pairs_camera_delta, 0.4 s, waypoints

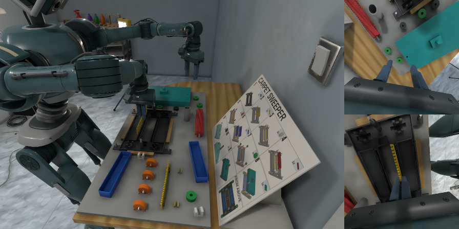R -123 9 833, 0 83 56, -99 -6 10, 3. L 92 -192 976, 0 83 55, -62 -43 66, 49. Base. Camera 543, 0 -83 -55

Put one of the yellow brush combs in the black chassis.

R: position x=+0 y=+10 z=+7 rotation rx=+0.1 ry=+0.1 rz=+0.0 grip=-3 | L: position x=+0 y=+0 z=+0
